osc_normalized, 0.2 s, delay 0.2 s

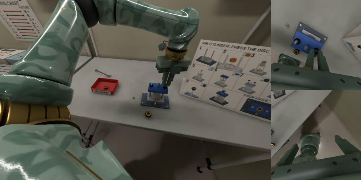R 464 -227 263, 0 0 -100, 0 -100 0, 110. L 511 161 134, 0 0 -100, 74 -67 0, 12. Base. Head 42 44. Camera 181 55 395, 54 48 -69, 67 -75 0

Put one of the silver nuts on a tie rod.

[0.000, 0.000, 0.000, 0.000, 0.000, 0.000, -1.00, 0.001, 0.000, -0.003, -0.001, 0.004, -0.499, 1.00, 0.000, 0.000, 0.000, 0.000, 0.000]
